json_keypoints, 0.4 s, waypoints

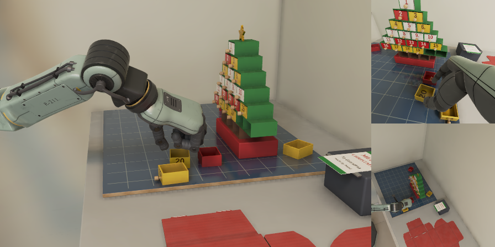R 623 -183 66, 9 49 -87, 98 -19 -1, 28, tips 20 23 149, 20 89 150, 8 52 90, -13 48 79. Base. Camera 461 -938 363, 22 93 -31, 97 -23 -1
{"arm": {"points": [612.1, -241.4, 170.2, 599.5, -178.0, 66.3, 646.5, -187.2, 66.0], "thumb": [19.6, 23.4, 148.9], "index": [19.7, 88.5, 149.8], "middle": [8.3, 52.3, 89.9], "ring": [-13.2, 48.3, 79.3]}, "base": [0.0, 0.0, 0.000]}

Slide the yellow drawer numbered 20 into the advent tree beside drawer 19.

{"arm": {"points": [611.5, -240.6, 140.7, 599.0, -177.2, 36.8, 645.9, -186.4, 36.5], "thumb": [19.6, 23.5, 149.4], "index": [19.6, 88.7, 149.8], "middle": [8.3, 52.3, 90.0], "ring": [-13.2, 48.4, 79.3]}}
